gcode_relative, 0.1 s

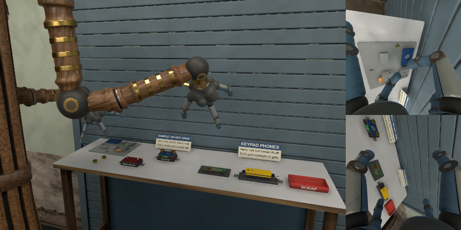R 609 -421 350, 73 34 -59, 64 -63 43, 195, tips 0 -110 179, 109 0 179, 0 109 179, -109 0 179. L 566 301 102, 48 6 -88, 25 95 20, 31, tips 0 27 163, 146 0 158, 0 -23 163, -146 0 157. Base. Camera -328 -1056 571, 73 65 -23, 66 -75 0

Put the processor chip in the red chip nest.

T2 G91 G1 X0.0 Y0.0 Z0.0 A0.0 B0.0 C0.0 S26.8
T2 M100 (thumb) 0.0 -1.3 0.9
